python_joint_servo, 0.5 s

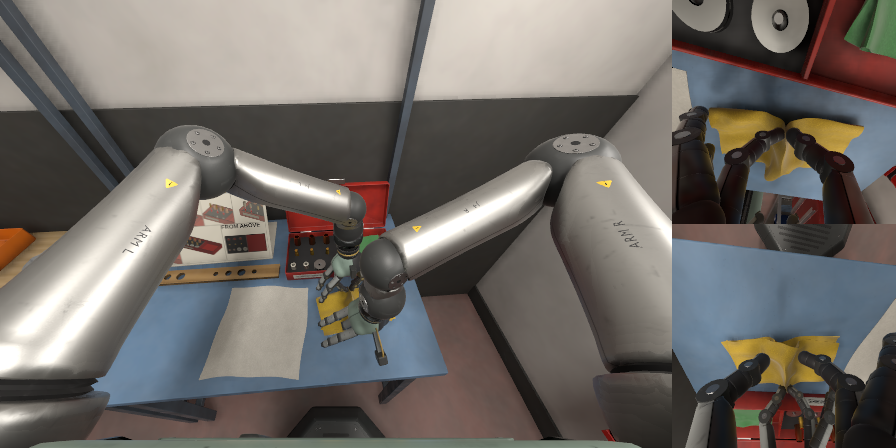R joints 99 19 -114 134 -70 -18 98, 358 -68 86, 17 4 -98, -25 97 0, 32, tips 0 -25 145, 23 103 129, 0 24 146, -23 101 131. L joints 102 -3 -128 84 -51 25 -77, 483 -38 44, -16 -3 -99, 25 -97 -1, 0, tips 0 11 146, 23 -88 140, 0 -6 148, -23 -88 140. Torso joints 790. Base. Head 0 45. Camera 137 -1 669, 70 0 -71, 0 -100 0
right.servo_j([1.736, 0.330, -1.985, 2.344, -1.226, -0.309, 1.713])
right.gripper.move(0.032)
right.move_thumb(0.000, -0.025, 0.145)
right.move_index(0.023, 0.103, 0.129)
right.move_middle(0.000, 0.024, 0.146)
right.move_ring(-0.023, 0.101, 0.131)
left.servo_j([1.777, -0.055, -2.235, 1.460, -0.885, 0.434, -1.343])
left.gripper.move(0.000)
left.move_thumb(0.000, 0.011, 0.146)
left.move_index(0.023, -0.088, 0.140)
left.move_middle(0.000, -0.006, 0.148)
left.move_ring(-0.023, -0.088, 0.140)
torso.move(0.790)
base.move(0.000, 0.000, 0.000)
head.move(0.000, 0.785)

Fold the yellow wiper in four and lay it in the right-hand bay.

right.gripper.move(0.031)
right.move_thumb(0.000, -0.025, 0.144)
right.move_index(0.023, 0.103, 0.130)
right.move_middle(0.000, 0.024, 0.147)
right.move_ring(-0.023, 0.103, 0.128)
left.servo_j([1.785, -0.055, -2.237, 1.445, -0.889, 0.452, -1.357])
left.move_thumb(0.000, 0.004, 0.143)
left.move_index(0.023, -0.087, 0.141)
left.move_middle(0.000, 0.003, 0.143)
left.move_ring(-0.023, -0.090, 0.139)
